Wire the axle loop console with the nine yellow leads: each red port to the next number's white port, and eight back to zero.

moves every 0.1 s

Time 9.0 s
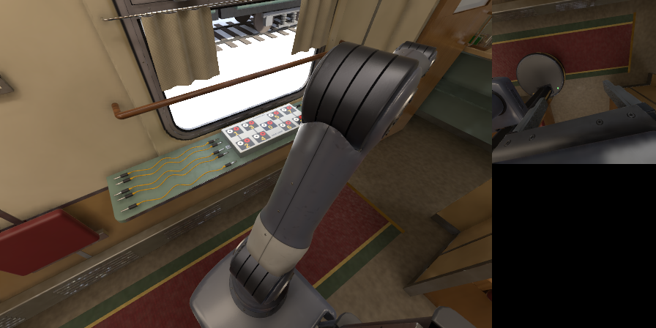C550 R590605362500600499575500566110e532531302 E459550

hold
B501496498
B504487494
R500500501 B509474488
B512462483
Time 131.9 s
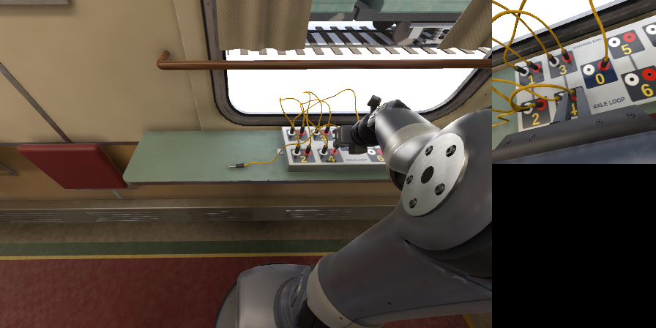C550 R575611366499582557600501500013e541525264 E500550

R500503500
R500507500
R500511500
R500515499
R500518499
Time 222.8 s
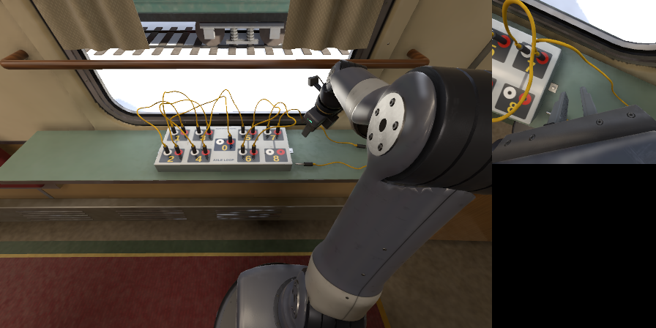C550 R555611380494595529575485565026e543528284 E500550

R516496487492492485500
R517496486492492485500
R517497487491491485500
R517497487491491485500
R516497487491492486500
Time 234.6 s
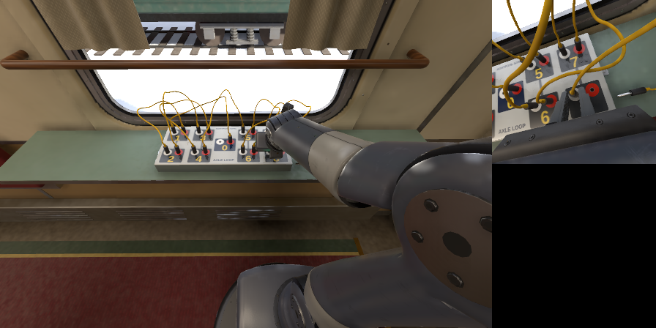C550 R521616366499582557600501500021e539525262 E500550

hold
R500499498
R500496495
R501487489
R501477483
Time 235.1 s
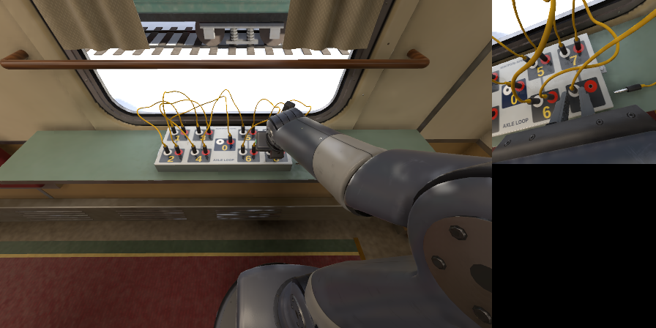C550 R522613363499582557600501500021e540525258 E500550

R500469477500500499505
R499467474
R492472478
R480482487500499500500
R472494498
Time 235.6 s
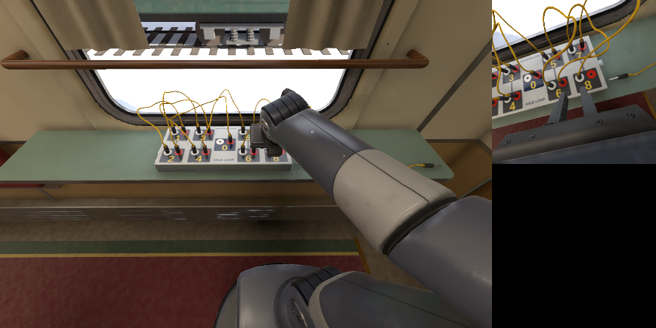C550 R516599353500582558600500500026e546527243 E500550

R471505507
R478514513
R489519516
R497519514500499500500
R500515510
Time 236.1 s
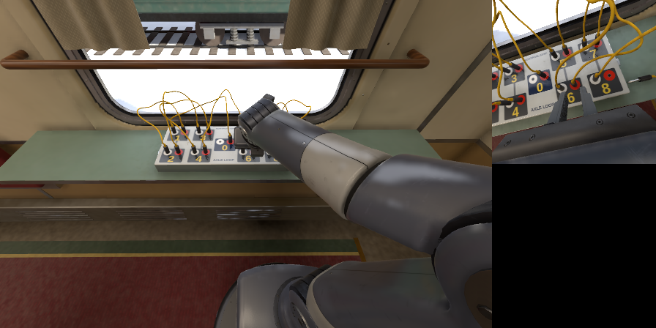C550 R508607360500582557600500501026e542526255 E500550

R501508505
R501503502
hold
hold
R501502502
R501505504
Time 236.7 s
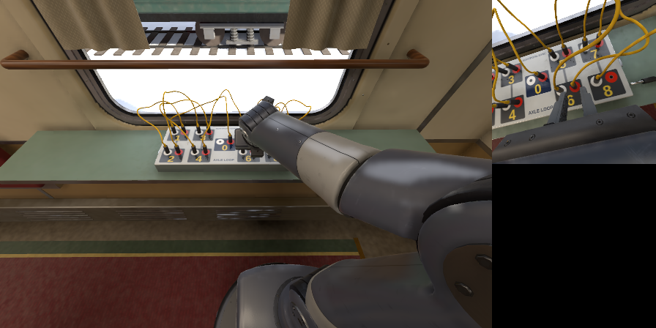C550 R508609361500582558600500501026e541525258 E500550

R501509506
R500512508500501499500
R500512509
R500512509
R501509507
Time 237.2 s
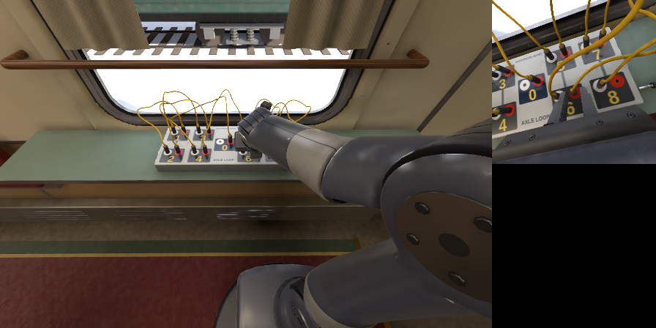C550 R508615366501582557600499500026e538525264 E500550

R501507505
hold
hold
hold
R501500500500500500474
hold
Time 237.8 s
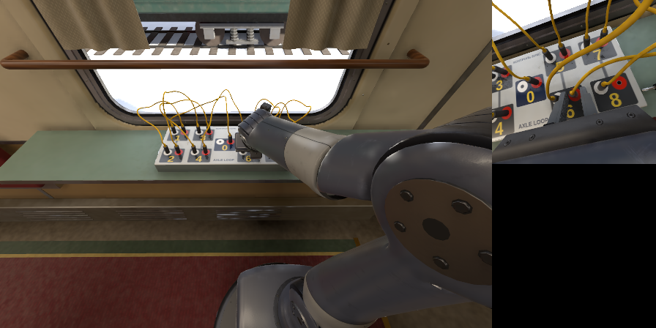C550 R508616366501582558600499500026e537526266 E500550

hold
hold
hold
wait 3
R500502499
R500505500
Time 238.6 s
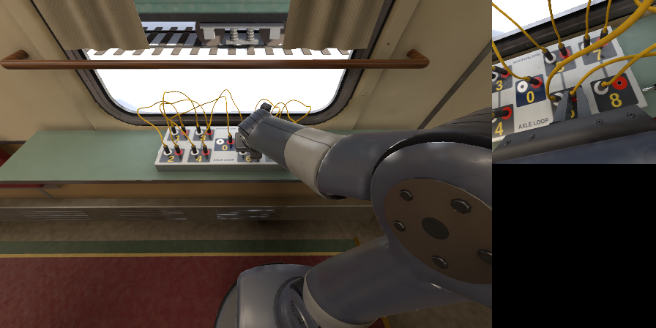C550 R508617367501582558600499500013e537526266 E500550

R500510500
R500514500500500501500
R501516500
R501518499
R501518499
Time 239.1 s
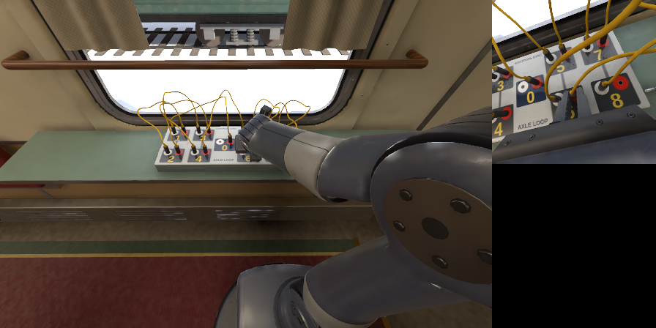C550 R507617367500579561600500501014e537526267 E500550

R501515499
R501506499
R500497499
R500495499
hold
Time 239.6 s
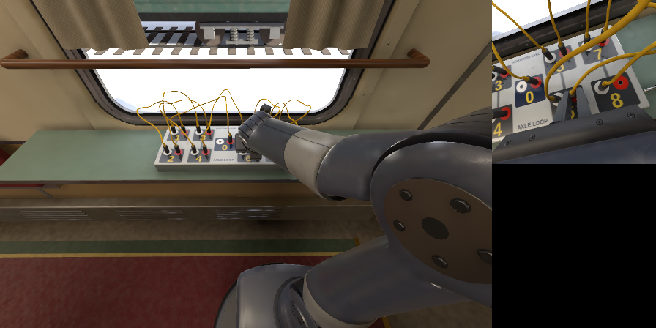C550 R508617366500581558600499500013e537526266 E500550

hold
R500495499500500500510
R500495499500500500508
hold
hold
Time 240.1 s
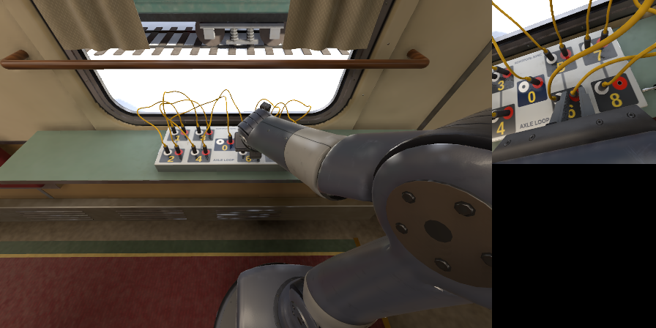C550 R508616367500581558600499500021e537526266 E500550

R501501499
R501497496499501501500
R502492492499502502500
R505483483499502502500
R510475474498502502505
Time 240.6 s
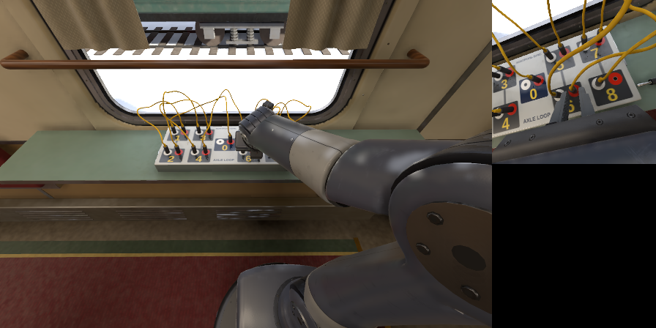C550 R508612363500582557600501498021e539525260 E500550

R518472469498502502500
R526476470498502502500
R535484478495504504500
R541492487492507507500
R543497494490509509500
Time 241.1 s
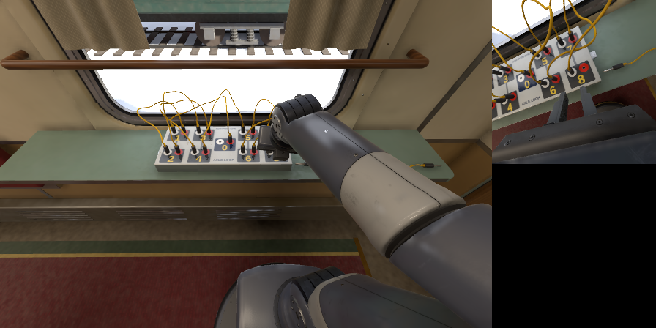C550 R521602350498585552599507492026e544528241 E500550

R541499498489510510500
R536500501489511511500
R531501503489511511500
R527502504489511510500
R526502504489511510500
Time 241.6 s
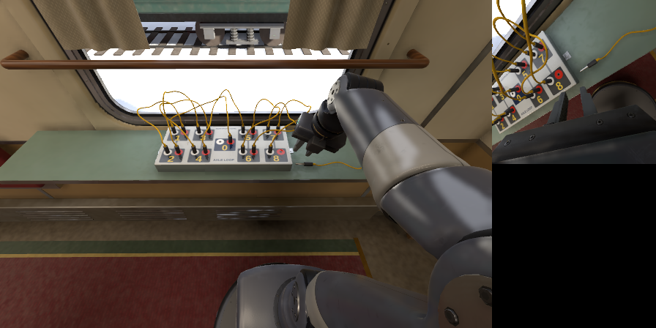C550 R542602350487593534592524469026e537526249 E500550

R525501504489511510500
R525501504489511511500
R525501504489511511500
R524501504489511510500
R524501504489511510500
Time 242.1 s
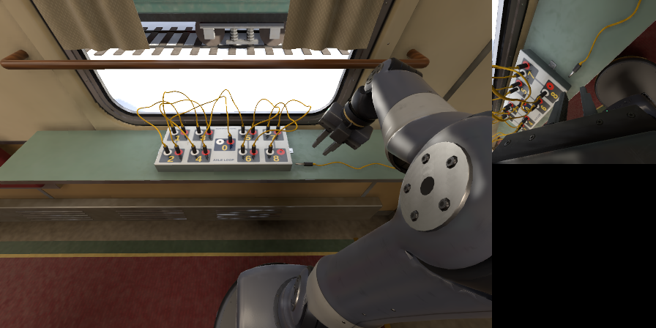C550 R555602352473595518577532445026e541525265 E500550

R525501504489510511500
R525501504489510511500
R524502504489511511500
R521502504489511511500
R516504504489510511500
